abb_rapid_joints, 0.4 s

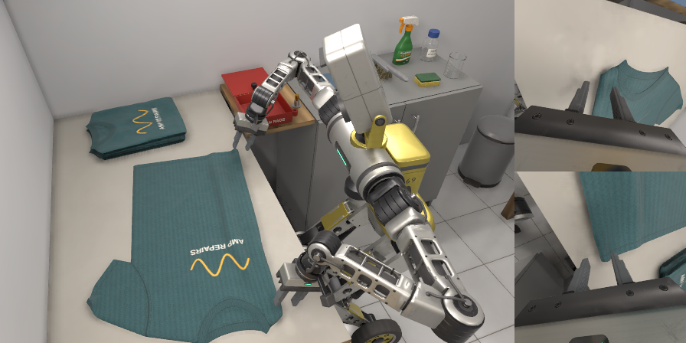R joints 132 83 -122 138 -98 80 -35, 361 -296 825, 38 -1 -93, 93 0 38, 39. L joints 133 89 -122 134 83 -82 -45, 364 330 825, 37 0 -93, 93 0 37, 39. Torso joints 218. Base. Camera 540 829 1748, -15 -72 -68, -98 21 -1
T_ROB_R: MoveAbsJ [131.9,82.7,-121.9,137.8,-97.7,80.2,-34.7], vmax, fine, tool0;
T_ROB_R: g_MoveTo 38.9;
T_ROB_L: MoveAbsJ [133.3,89.2,-122.2,134.3,82.8,-82.1,-44.6], vmax, fine, tool0;
T_ROB_L: g_MoveTo 38.7;
Set_torso [218.1];
Set_base [0.0,0.0,0.0];

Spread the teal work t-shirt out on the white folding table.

T_ROB_R: MoveAbsJ [133.7,75.5,-118.1,128.3,-82.8,87.2,-38.9], vmax, fine, tool0;
T_ROB_R: g_MoveTo 43.9;
T_ROB_L: MoveAbsJ [134.8,80.5,-118.6,125.3,96.2,-89.9,-46.8], vmax, fine, tool0;
T_ROB_L: g_MoveTo 43.7;
Set_base [-0.2,0.0,0.0];
